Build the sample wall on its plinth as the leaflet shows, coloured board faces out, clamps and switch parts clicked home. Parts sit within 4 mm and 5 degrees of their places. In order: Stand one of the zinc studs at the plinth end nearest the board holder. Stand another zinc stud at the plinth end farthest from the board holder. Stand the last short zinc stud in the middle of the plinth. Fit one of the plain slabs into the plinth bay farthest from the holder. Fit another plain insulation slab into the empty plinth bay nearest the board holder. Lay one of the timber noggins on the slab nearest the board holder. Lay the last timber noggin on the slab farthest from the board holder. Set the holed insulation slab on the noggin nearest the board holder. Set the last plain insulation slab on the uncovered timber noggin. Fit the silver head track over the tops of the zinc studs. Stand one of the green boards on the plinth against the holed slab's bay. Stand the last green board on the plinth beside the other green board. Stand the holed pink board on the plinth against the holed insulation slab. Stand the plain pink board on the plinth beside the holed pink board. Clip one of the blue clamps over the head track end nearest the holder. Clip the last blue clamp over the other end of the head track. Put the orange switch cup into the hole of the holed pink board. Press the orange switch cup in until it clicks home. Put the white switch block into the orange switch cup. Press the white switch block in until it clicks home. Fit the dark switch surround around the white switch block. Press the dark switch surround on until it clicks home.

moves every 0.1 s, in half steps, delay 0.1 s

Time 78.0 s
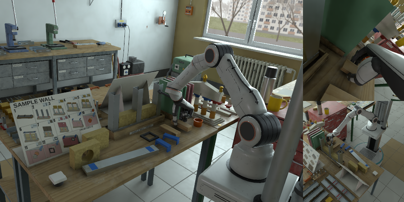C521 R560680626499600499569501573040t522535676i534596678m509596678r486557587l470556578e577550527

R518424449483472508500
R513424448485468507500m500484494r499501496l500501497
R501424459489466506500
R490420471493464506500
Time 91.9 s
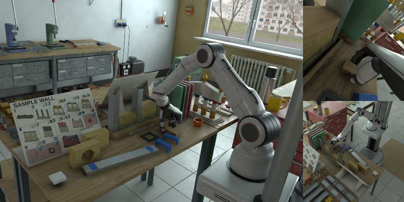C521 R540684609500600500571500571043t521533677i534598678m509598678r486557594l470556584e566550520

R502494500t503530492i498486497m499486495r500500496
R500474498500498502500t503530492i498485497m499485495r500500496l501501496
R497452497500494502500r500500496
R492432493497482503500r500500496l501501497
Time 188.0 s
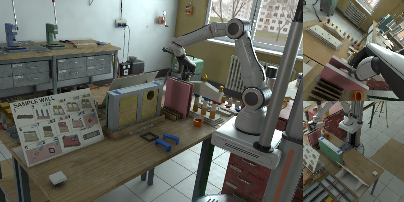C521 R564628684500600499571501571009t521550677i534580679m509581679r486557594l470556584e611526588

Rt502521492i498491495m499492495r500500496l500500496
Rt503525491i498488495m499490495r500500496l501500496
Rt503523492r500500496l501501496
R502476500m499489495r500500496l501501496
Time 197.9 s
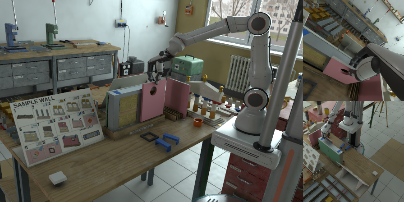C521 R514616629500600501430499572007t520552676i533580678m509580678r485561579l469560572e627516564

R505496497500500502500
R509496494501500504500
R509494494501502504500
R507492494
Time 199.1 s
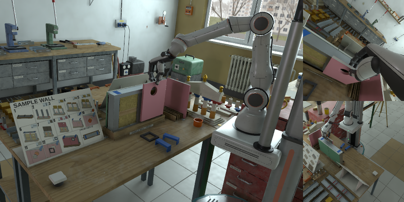C521 R515616627498600502431497572007t520552676i533580678m509580678r485561579l469560572e629515562

R502502500
R502500502
R497500507
R492500510
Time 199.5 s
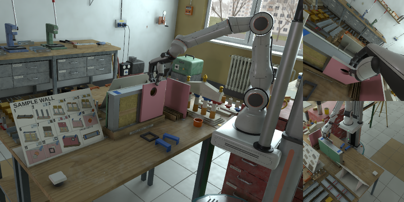C521 R514617627497600503432496573007t520552676i533580678m509580678r485561579l469560572e629515562

R495500507
R500502502
R505502497
R505502497500500500500
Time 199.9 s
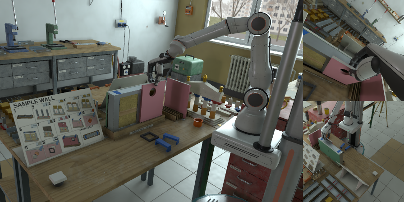C521 R513619629497600503432496573007t520552676i534580678m509580678r485561579l469560572e627516564

hold
R502498500
Rt504523492
hold
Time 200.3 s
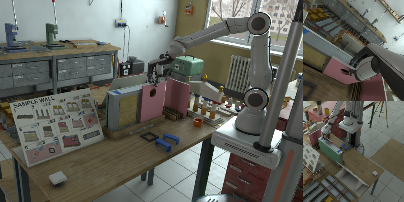C521 R513620629498600502432497573007t520552676i534580678m509580678r485561579l469560572e627516564

hold
hold
hold
R502498500t502512497i499494498m500494498
Rt499500500i500499500m500499500
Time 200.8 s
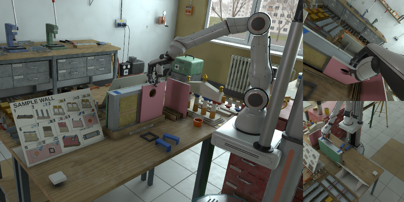C521 R513620629498600502432497573007t521552676i534580678m509580678r485561579l469560572e627516564

R504496499t500499500i500501500m500501500
hold
Rt500501500i500501500r500499501l500499501
Rt501501500i500501500r500498506l501497504
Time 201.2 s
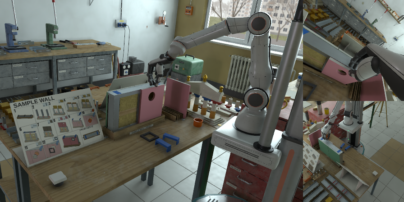C521 R513619628497600503432496573009t520551676i534580678m509581678r485561579l469560572e627516563

Rr500498505l502496506
Rr500498509l501499506
Rr500500506l501499504
R505484505500504500500t500495500i500505500m500505500r500500505
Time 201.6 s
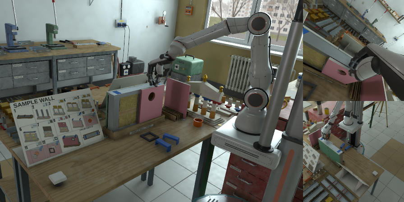C521 R513619628498600503432496573009t521551677i534581678m509581678r486558588l469556579e627516563

R511456514498510500500r500500503l500500502
R521438524500518500500r500500503l500500502
R532442536500528502500r500499502l500500502
R537452547500534502500r500499502l501500502
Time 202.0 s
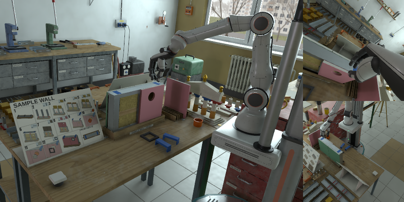C521 R516610632497600502440496580018t521547677i534586678m509586678r486558592l469556582e630515562

R536460552500536500500l501500502
R532466555500536498500l501500502
R529474557499536496500
R525482560497536497500
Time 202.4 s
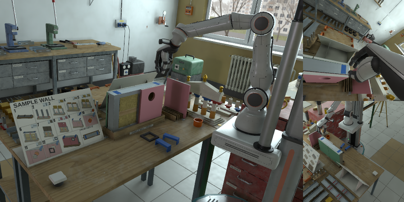C521 R524602644497600502463497593018t521547676i534586678m509586678r486557594l470556584e630515563

R524490562495536497500
R525496560497536495500
R528500555497534495500
R534506552497536497500
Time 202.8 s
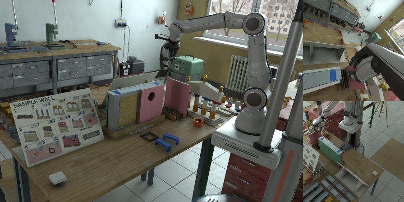C521 R529600657500600499490501599018t521547676i534586678m509586678r486557594l470556584e624517568

R542512552500536498500
R547518547502536498500
R549524539502536498500
R550526532502536498500
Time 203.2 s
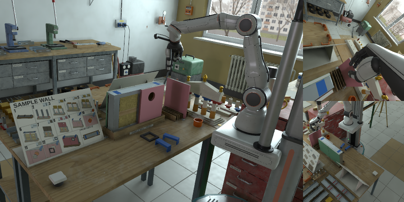C521 R538603668500600497517503598018t521547676i534586678m509586678r486557594l470556584e619519574

R549526526502536498500
R543524521502536500500
R540522516502534500500
R539520512502534498500
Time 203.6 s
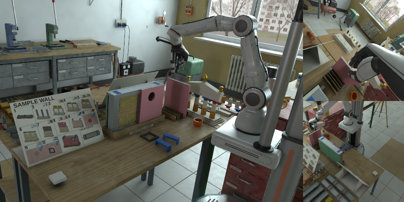C521 R547609674499600498544502590018t521547676i534586678m509586678r486557594l470556584e616521578

R537520511502536498500
R535526509502534498500
R532530507502530500500
R526526505502522500500
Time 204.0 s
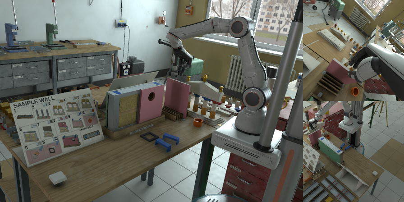C521 R555614676499600499566501575018t521547676i534586678m509586678r486557594l470556584e613523581

hold
R503500497500502498500
hold
hold
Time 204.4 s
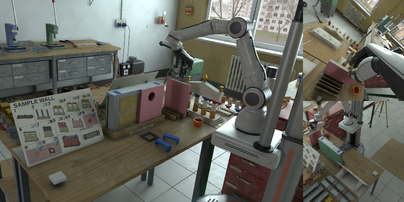C521 R557617677500600500571500570018t521547676i534586678m509586678r486557594l470556584e612524583

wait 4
R502500498
hold
hold
hold
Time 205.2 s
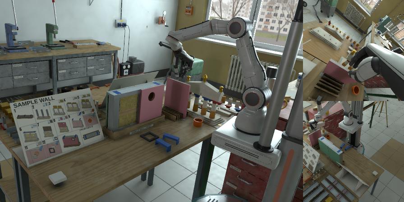C521 R557617677500600500571500571018t521547676i534586678m509586678r486557594l470556584e611524583

R502520500
R500544502500500502500
R500552502
R502538500
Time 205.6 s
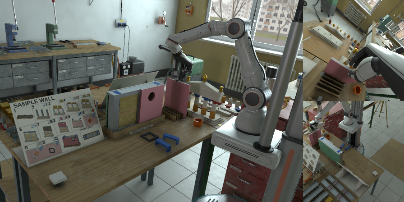C521 R557624677500600500571501571018t521547676i534586678m509586678r486557594l470556584e610525584

R504520499
R502504500
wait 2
Rt500505500i500494500m500495500
hold
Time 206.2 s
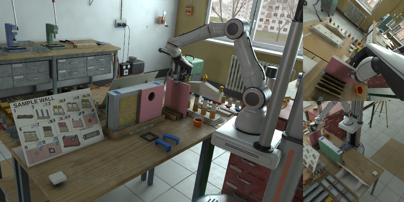C521 R557628677499600500571501571018t521547676i534586678m509586678r486557594l470556584e609526585

Ri500494500m500495500
Rt500499500i500498500m500495500
Rt500501500m500499500
Rt501510497i499495498m500497498r500500499l500500499
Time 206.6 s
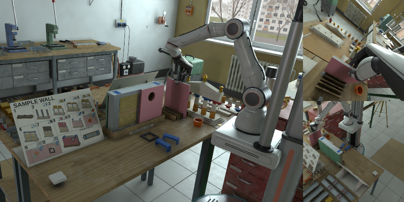C521 R557628677499600500571501571010t521549677i534581679m509581678r486557594l470556584e609526585

Rt502520494i498491497m499494496r500500496l501500496
Rt503525491i497488495m499490494
R502486498m499490495r500500496l501501496
R502462498i498487495r500500496l501501496
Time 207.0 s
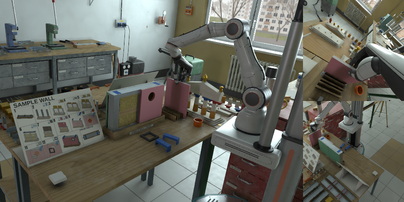C521 R557628677499600500571501571007t521552676i533580678m509580677r486557590l470556581e609526585

R502430500r500500496
R502404498r500501496l500501497
R502396481r500501496l500501497
R503404454
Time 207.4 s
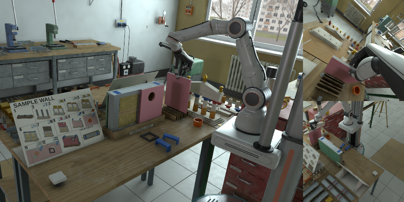C521 R557615677499600500571500571007t521552676i534580678m509580677r486557586l470557577e612524583

R501428430m500489495r499501496l500501497
R501448410
R503468397
R503482391498498498500r500502498l500501499
